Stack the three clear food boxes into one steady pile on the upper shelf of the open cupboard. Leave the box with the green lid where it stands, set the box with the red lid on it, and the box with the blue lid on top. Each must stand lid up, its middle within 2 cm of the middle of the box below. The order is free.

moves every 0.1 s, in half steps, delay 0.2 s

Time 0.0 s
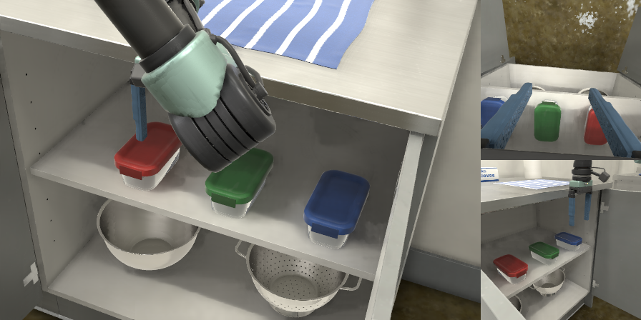C536 R478644454500600500408500539080e497584381

hold
R498502499
R494506500501504503500
R487514502504510508500
R476524502504516512500e488504485
R465532502507522517500e486504480
R456536503509528522500e478508473
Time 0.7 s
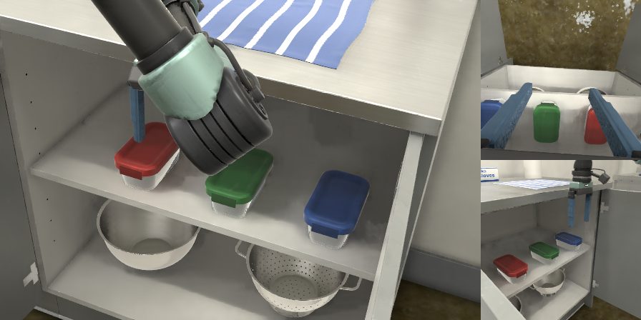C536 R476647454496600502410496543080e495585380

R446540508509536527500e468510470
R438542514512542532500e463510467
R432542518513548534500e457512465
R427538525512556538500e451514465
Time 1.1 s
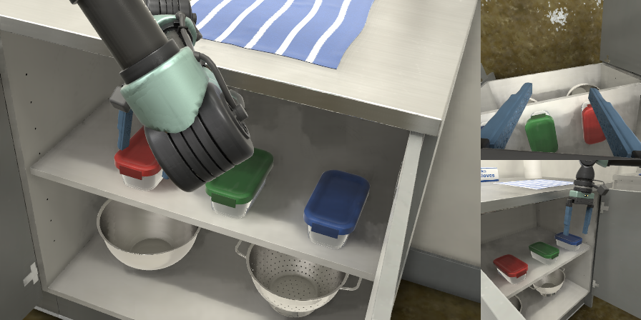C536 R465655456480597511425477562080e489587374

R426530533513562541500e444514467
R428522542514566543500e439512469
R434514548515570546500e437512475
R444508556517574548500e435512481
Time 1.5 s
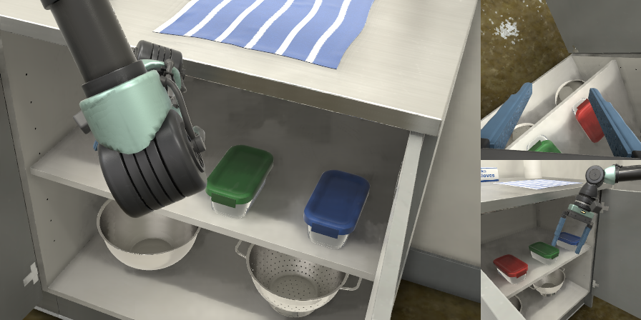C536 R449663462462586534469454583080e477590367

R454500562516574550500
R469492563514574550500
R481486563515576548500
R495484560517574547500
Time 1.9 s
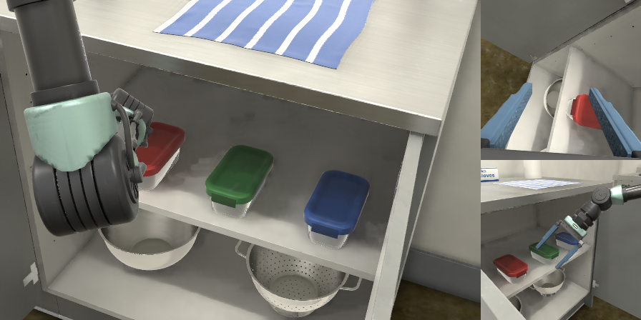C536 R437664475461566565535445576080e462593364

R508480554518572545500
R518480545517568542500
R524480539518564538500
R528482529518558534500e465508519
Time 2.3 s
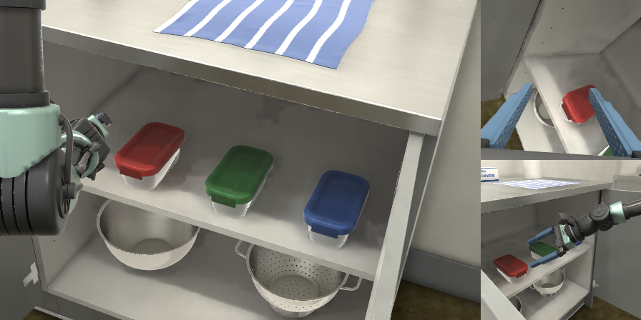C536 R437660487485546587585460535080e447595366

R530484522518552532500e465506519
R533486516518546528500e467506520
R528488510515540522500e472504518
R526490505512534519500
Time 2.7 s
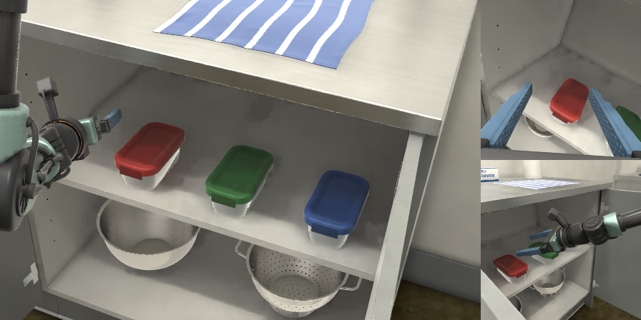C536 R443657493514533593598483492080e439597370

R520490503510526514500
R515494501507520509500
R509496499504512506500
R504498499
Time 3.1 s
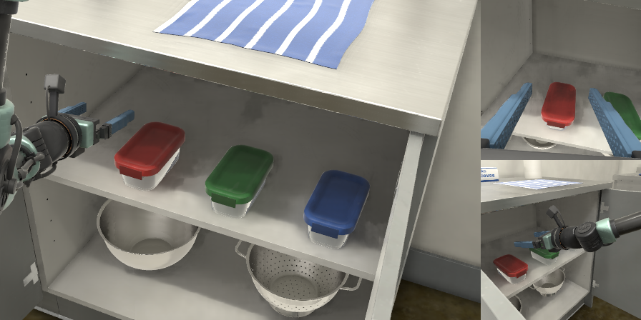C536 R448654494532528591595498468080e436597373

R500500500500502500500
R500500500
hold
hold
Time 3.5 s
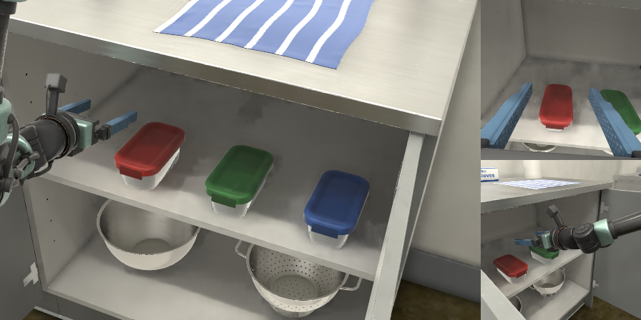C536 R449654494535528590593500464080e435597373

R500504500
R500512500e498512499
R500524500e496524499
R500534500e498536499
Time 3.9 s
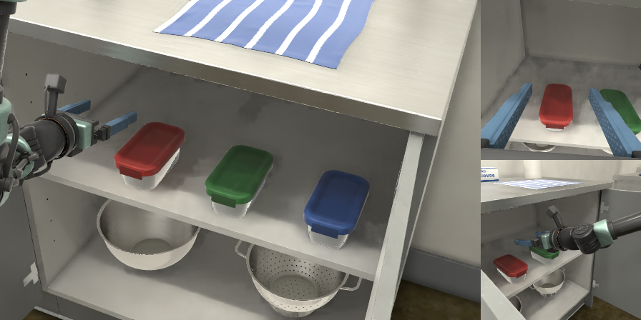C536 R449655494535528589593500464080e435598374

R500544500e502542501
R500552500e505546504
R500550500e505544504
R500542500e501542503
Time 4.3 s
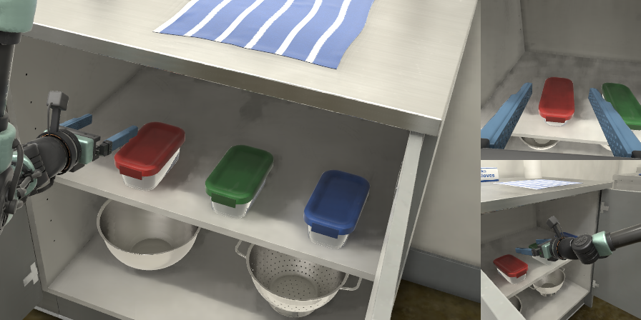C536 R449666494535528589593500464080e435607374

R500540500e500540500
R500542500e500540500
R500540500e498540499
R500538500e498540499
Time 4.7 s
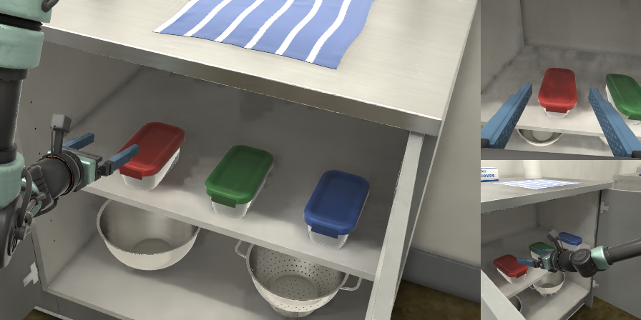C536 R449675494535528590593500464080e436616374

R500540500e500540500
R500542500e500540500
R500540500e500540500
R500538500e500540500
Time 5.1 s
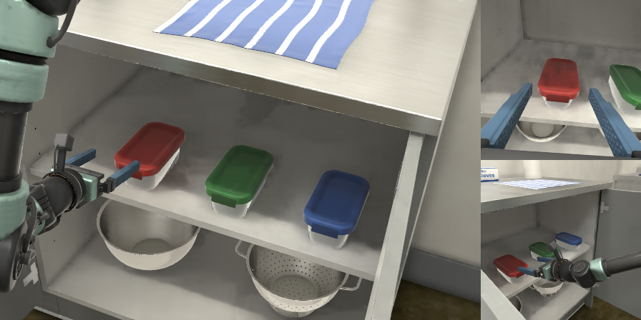C536 R449683494535528589593500464080e436625374

R500538500e500540500
R500538500e498540499
R500540500e498540499
R500538500e498540499
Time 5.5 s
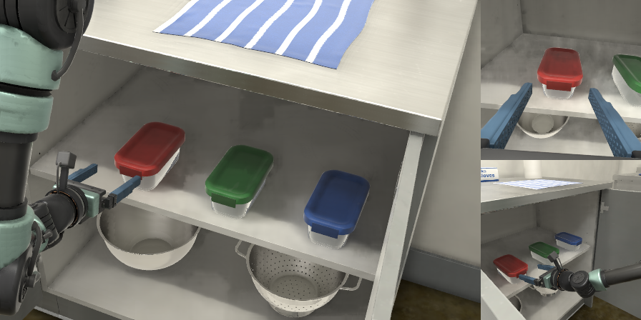C536 R449692494535528589593500464080e436634374

R500532500e495538496
R500522500e494528494
Re497514497
hold
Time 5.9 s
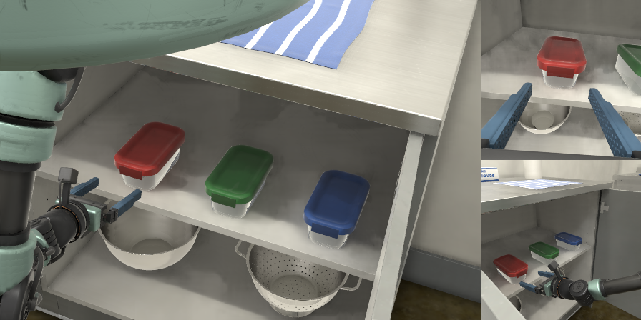C536 R449699494535528589593500464080e435642373

hold
hold
hold
R503506510
R507514522
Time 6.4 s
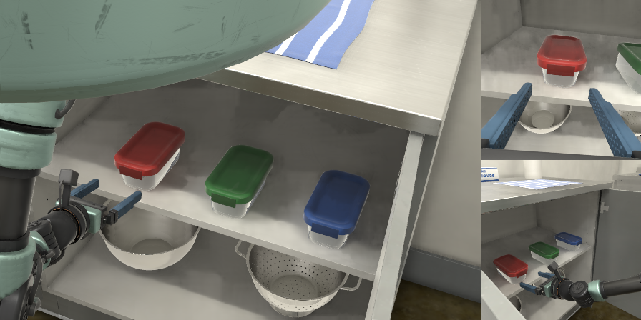C536 R449699494535528589593500464080e435642373

R516524540500502500500
R521532554
R523534561500502500500
R524530564500502500500
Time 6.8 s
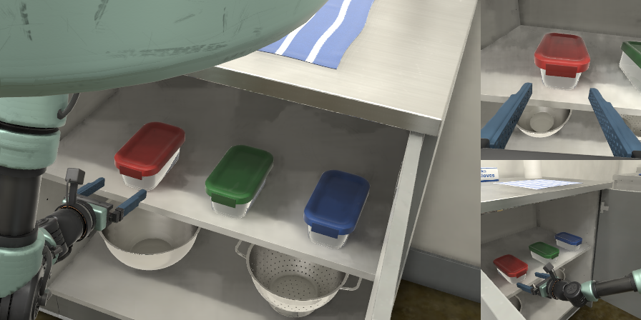C536 R452704503536527589593500463080e438646383

R523520559
R522508552
R519502547
R518500545
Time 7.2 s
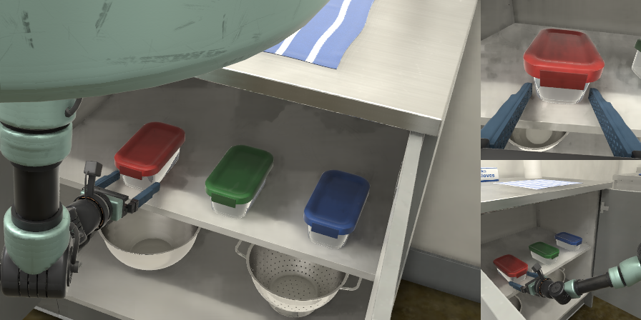C536 R458708517537527589592500462080e443649397

R514500533
R510502519
R504502508
hold
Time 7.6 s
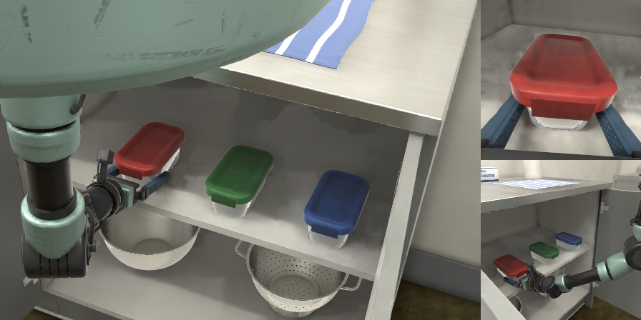C536 R461708523537527589592500462080e446649404

hold
R500500500500502500460
R500500500500502500460
R499500502500500500460
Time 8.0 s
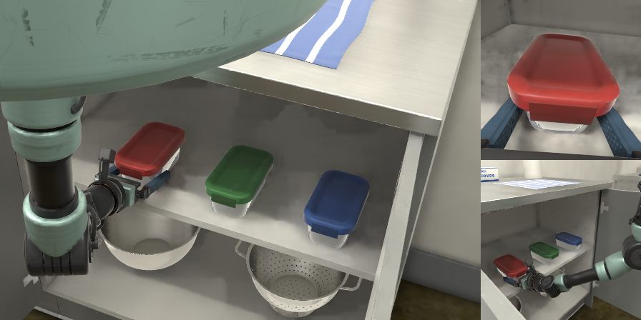C536 R461708523537527589592500461079e447649404

R500500500500500500490
R500500500500500500490
R500500500500500500490
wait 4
R500490500
R501474498
R508446496
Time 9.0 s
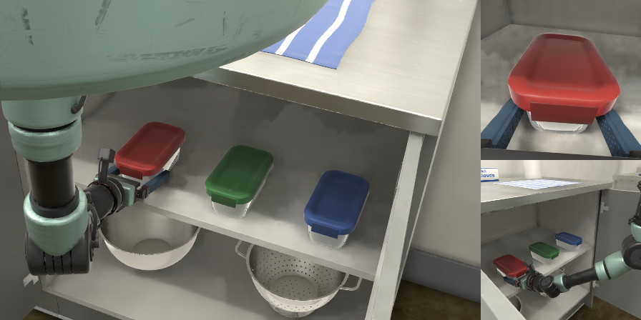C536 R461708523537527589592500461077e446649404

R517422493500500500500
R537418486
R548426479
R542452483
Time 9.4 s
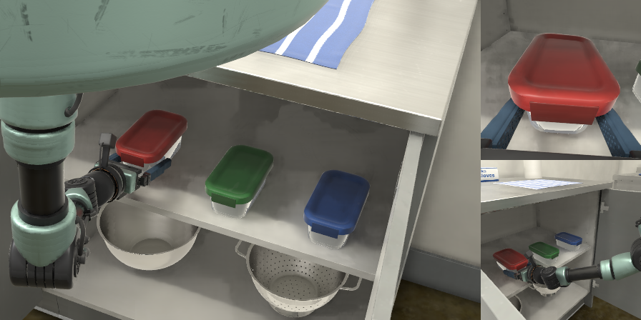C536 R465693521537528588592500461077e440649395

R527476491
hold
hold
R500500500
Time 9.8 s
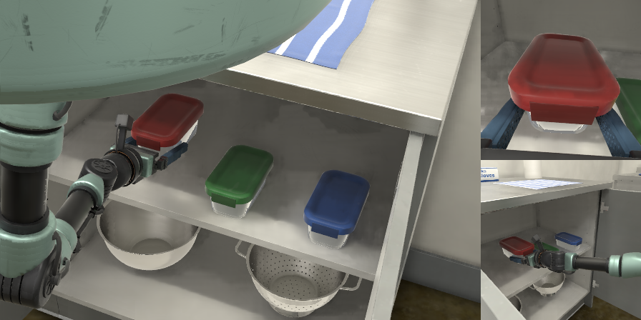C536 R471687519537528589592500461077e438648391

hold
R503500499
R510500495502500501500
R525500490
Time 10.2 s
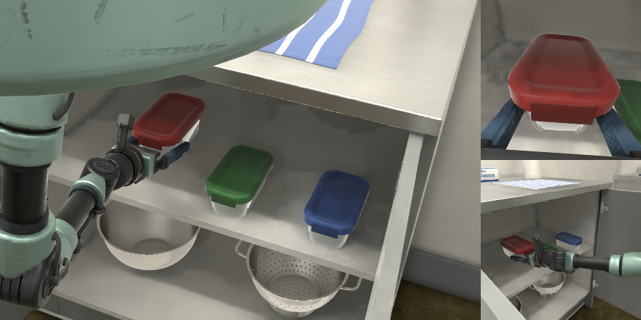C536 R471687519537528589592500461077e438648391

R554500479503500503500
R577502468505500504500
R592500463505500504500
R595500462505500504500
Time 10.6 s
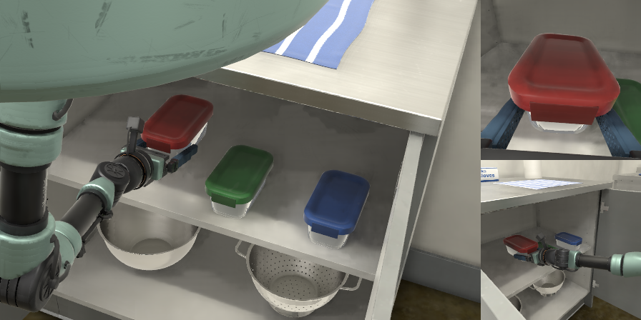C536 R482687514537526589592503461077e439648388

R591498467505500504500
R589502466505502504500
R563506478
R533516486502502501500
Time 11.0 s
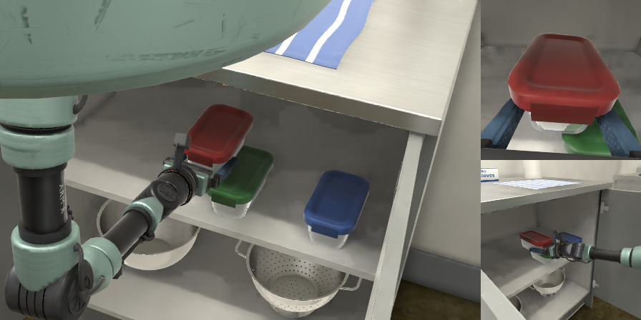C536 R499687508535525590592507462077e453647383

R513516494
R506512496
R501508496497500501500
R501504492
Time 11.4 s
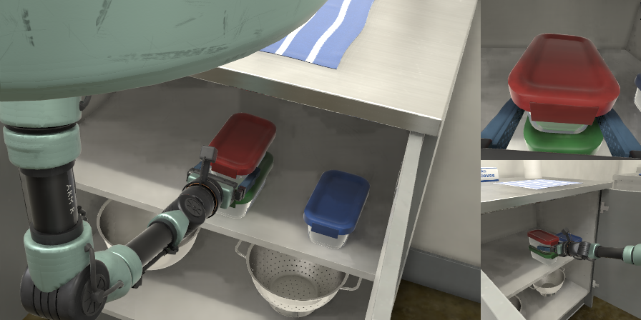C536 R506690505536523590592508461077e452647385

R501502492495498502500
R506502494493500502500
R505504498494500494500
R504504499493500485500
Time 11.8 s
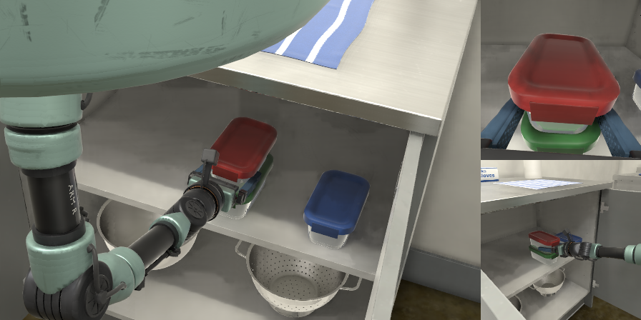C536 R507691503535527590592508461077e457646382

R502504501494500487500
hold
hold
hold
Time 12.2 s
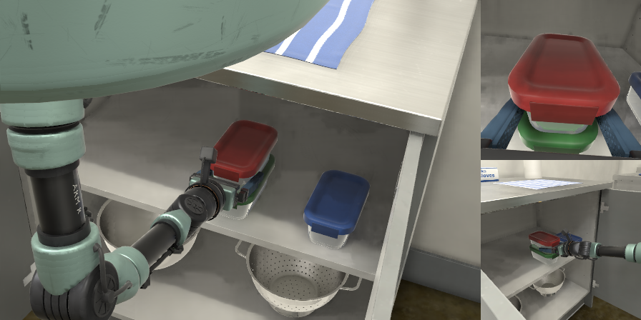C536 R507692503538528588592499461077e455647383

hold
R498502499
hold
hold
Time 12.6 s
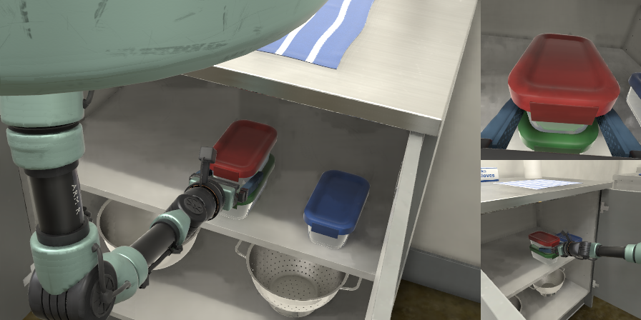C536 R507692503538528588592499461077e455647383

R498502499500500500510
hold
hold
hold
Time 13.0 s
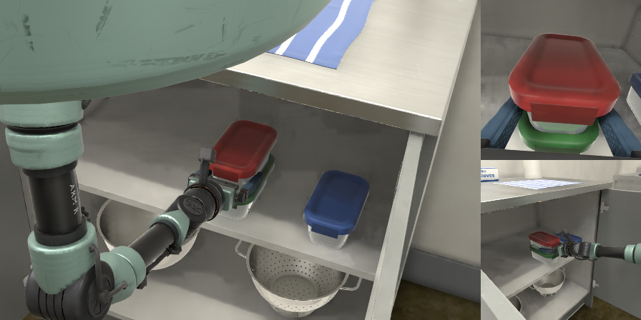C536 R507692503538527589592499461080e454647383

hold
hold
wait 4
R498498493
R494496481
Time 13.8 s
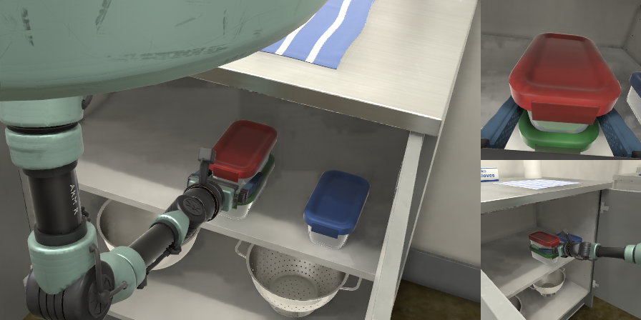C536 R507692503538527588592499461080e455647383

R485496459
R475494440
R470492430
R473494429
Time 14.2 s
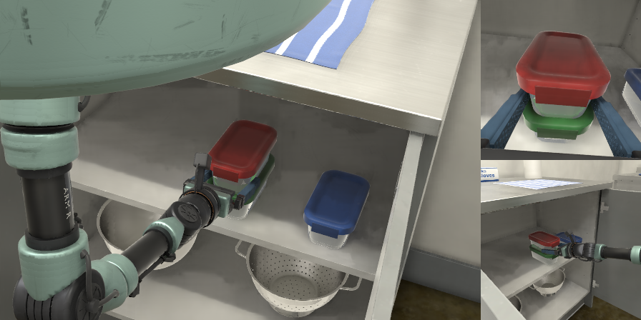C536 R504691495538528588592499461080e450645375

R490498428
R512504432
R546512444e516488478
R576522455e543498492
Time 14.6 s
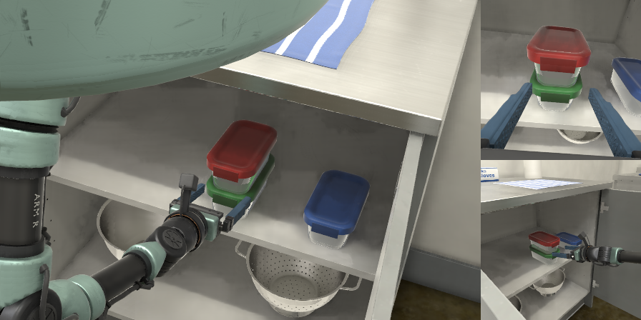C536 R502691479538528588592499461080e442640366

R590526462e549506507
R594526464e548510515
R595526462e548510521
R595526462499500502500e547510528
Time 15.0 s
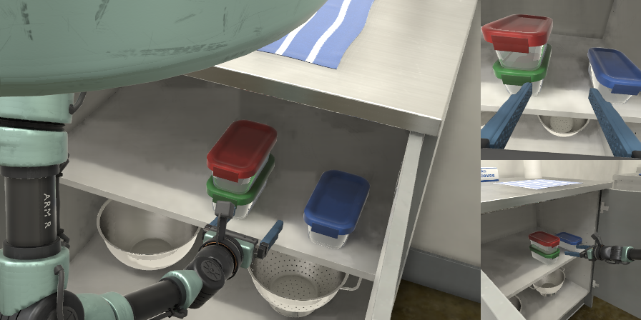C536 R520696470537527589592499461080e452640366

R588524463e546510531
R577522468500500500500e544508531
R552516478
R527508489
